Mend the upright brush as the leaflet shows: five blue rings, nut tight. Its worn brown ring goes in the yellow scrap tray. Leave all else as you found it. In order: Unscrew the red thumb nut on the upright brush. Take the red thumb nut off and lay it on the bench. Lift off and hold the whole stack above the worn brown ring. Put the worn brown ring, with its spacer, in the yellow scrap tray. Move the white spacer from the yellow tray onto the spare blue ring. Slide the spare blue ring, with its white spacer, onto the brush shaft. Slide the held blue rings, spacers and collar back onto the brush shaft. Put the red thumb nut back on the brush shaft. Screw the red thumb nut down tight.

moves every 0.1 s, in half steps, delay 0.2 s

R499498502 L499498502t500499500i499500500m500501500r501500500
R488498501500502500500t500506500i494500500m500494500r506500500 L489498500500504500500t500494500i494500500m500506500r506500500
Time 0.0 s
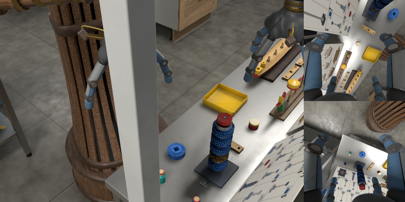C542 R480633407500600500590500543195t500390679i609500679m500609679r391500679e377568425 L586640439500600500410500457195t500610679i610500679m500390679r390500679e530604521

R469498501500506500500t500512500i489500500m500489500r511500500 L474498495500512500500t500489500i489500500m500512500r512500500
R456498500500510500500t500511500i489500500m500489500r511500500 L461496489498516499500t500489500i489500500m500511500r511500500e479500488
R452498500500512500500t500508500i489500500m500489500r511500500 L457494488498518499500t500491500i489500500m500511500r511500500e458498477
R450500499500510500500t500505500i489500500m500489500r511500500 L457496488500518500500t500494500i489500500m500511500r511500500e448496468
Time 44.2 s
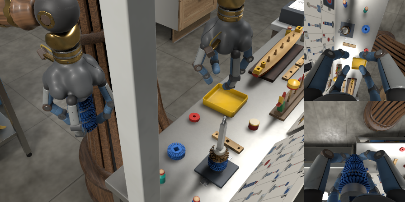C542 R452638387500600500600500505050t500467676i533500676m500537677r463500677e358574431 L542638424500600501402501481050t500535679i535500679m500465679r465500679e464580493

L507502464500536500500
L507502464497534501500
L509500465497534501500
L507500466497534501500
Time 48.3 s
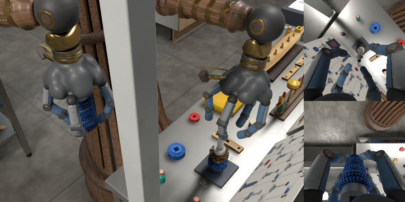C542 R452638387500600500600500505050t500467676i533500676m500537677r463500677e358574431 L546659395483597481426500567078t500572679i543500679m500475679r458500679e487589485

L504558506478500519500
L504556506483500514500
L502552505490500509500
L502550505
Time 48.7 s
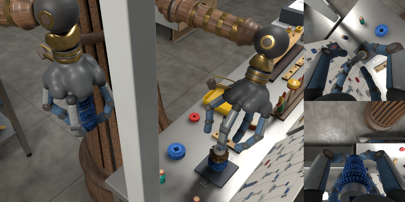C542 R452638387500600500600500505050t500467676i533500676m500537677r463500677e358574432 L546672396469589466426500567078t500572679i543500679m500475679r458500679e491593489

L499542502
Ri464503479r544505472 L499534502
L501526503e509498495
L502520505e507498494
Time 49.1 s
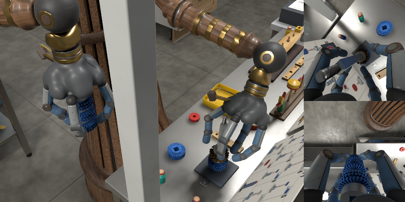C542 R452638387500600500600500505050t500467676i533500676m500537677r463500677e358574432 L546683395467587463426500567078t500572679i543500679m500475679r458500679e495596490

Rm497457473 L500510504
hold
hold
Lt500488500m500508500
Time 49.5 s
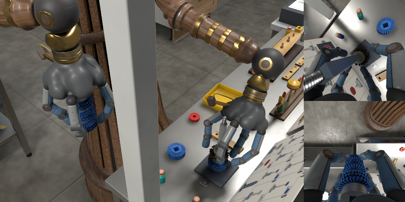C542 R452638387500600500600500505050t500467676i533500676m500537677r463500677e358574432 L546687396467587463426500567078t500572679i543500679m500475679r458500679e497596490

hold
Lm500508500
Lt500496500m500508499
Lt500495499m500508499
Lt500494499
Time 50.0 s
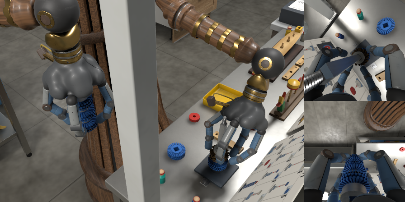C542 R452638387500600500600500505050t500467676i533500676m500537677r463500677e358574432 L546687396467587463426500567061t500562679i543500679m500482680r458500679e496596490

Lt500493498m500505499
Lt500492498m500507498
Lt500491498m499509497
Lm499511496
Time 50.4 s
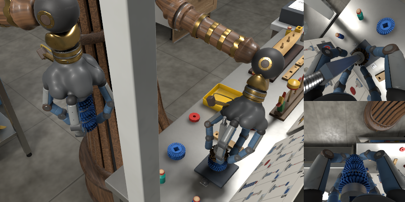C542 R452638387500600500600500505050t500467676i533500676m500537677r463500677e358574432 L546687396467587463426500567054t500561679i543500679m500487680r458500679e496596490

Lt500490498m499512494
Lt500489498m499514492
Lm499512493
hold
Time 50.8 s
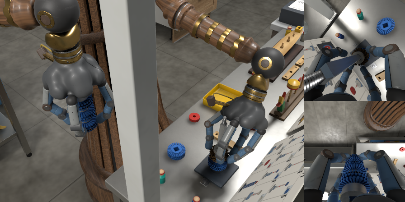C542 R452638387500600500600500505050t500467676i533500676m500537677r463500677e358574431 L546686396467587463426500567052t500561679i543500679m500489681r458500679e496596490

hold
L501496503
L501482503497500501500
Ri465503479m496456472 L501466503
L501452503
L501444503503500499500
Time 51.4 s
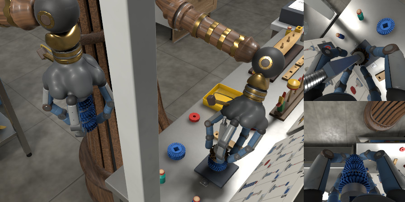C542 R452638387500600500600500505050t500467676i533500676m500537677r463500677e358574431 L546685396467587463426500567052t500561679i543500679m499489680r458500679e496596490

Rt499523488m496457473 L498458499510500491500
L497480497519500482500
L497490497525500478500e489482480
L497492497526500476500e491480476
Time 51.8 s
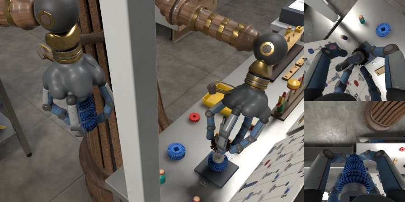C542 R452638387500600500600500505050t500467676i533500676m500537677r463500677e358574432 L546675396469589465426501567052t500560679i543500679m499488681r458500679e492595490

L497494497526500476500
L497494497526498476500
L497494497526498476500
L497494497526500476500
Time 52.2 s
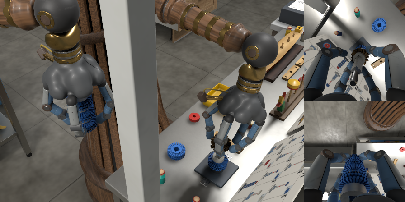C542 R452638387500600500600500505050t500467676i533500676m500537677r463500677e358574431 L546675395485597483426501568052t500561679i543500679m499488680r458500679e490592487

L497494497523500477500
L498492499518498484500
L501484503503498499500
L503472503489500510500
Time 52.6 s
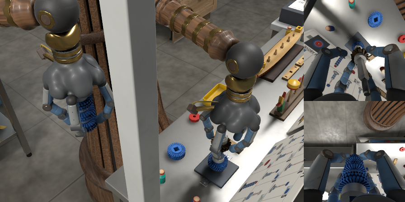C542 R452638387500600500600500505050t500467676i533500676m500537677r463500677e358574431 L546674395502600502426501568052t500561679i543500679m499489680r458500679e491589483

L503454503490500509500
L501438503e485484489
L499432502e484478482
L502432501e488478482
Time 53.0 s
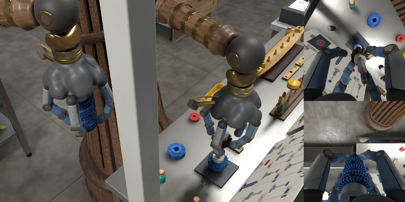C542 R452637387500600500600500505050t500467676i533500676m500537677r463500677e358574432 L546667395500600499426501567052t500561679i543500679m499489680r458500679e488588483

L502432501
L501430503
L501430503
L502434505
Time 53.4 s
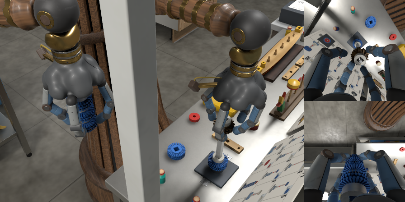C542 R452638387500600500600500504050t500467676i533500676m500537677r463500677e358574431 L546654395500600499426501567052t500561679i543500679m499489680r458500679e485585481

L504444519500504500500
Rt499523488i466504480m496456472 L509460539500508500500e493502506
L516478568502516501500e495520526
L521490590502522501500e498536543
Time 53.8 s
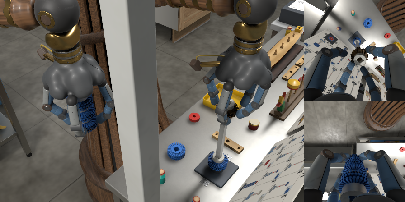C542 R452638387500600500600500505050t500467676i533500676m500537677r463500677e358574431 L546640396500600499427501568052t500560679i543500679m499488680r458500679e483583480

L523500600500524500500e483524543
L523508600502524501500e464500528
L520520597502526501500e455486517
L519532594504526500500e458488516
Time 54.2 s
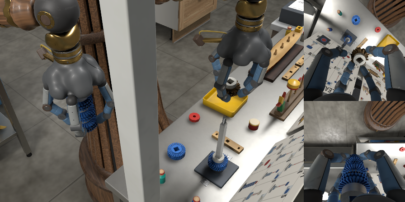C542 R452638387500600500600500505050t500467676i533500676m500537677r463500677e358574431 L550637414500600498438502578052t500560679i543500679m499488680r458500679e480589489

L518544591504524500500e479510532
L518552591503524499500e501534553
L521556590502524501500
L519556590502524501500
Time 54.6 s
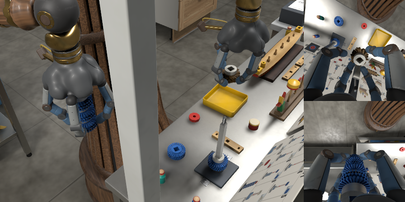C542 R452638387500600500600500505050t500467676i533500676m500537677r463500677e358574431 L554644434500600498454501589052t500560679i543500679m499488680r458500679e472589496

L519560585502524501500e508532561
L517564580502524501500e491510535
L514568572502524501500e486500522
L510570561502522501500e483494508
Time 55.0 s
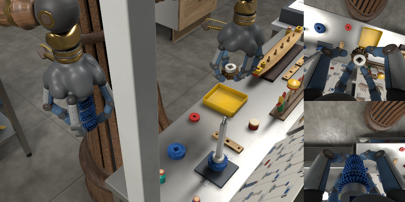C542 R452637387500600500600500505050t500467676i533500676m500537677r463500677e358574431 L559657453500600499472501596052t500560679i543500679m499488680r458500679e473598512

L507560547501518498500e489496504
L505544533501512498500
L503520519502506501500
L503504508
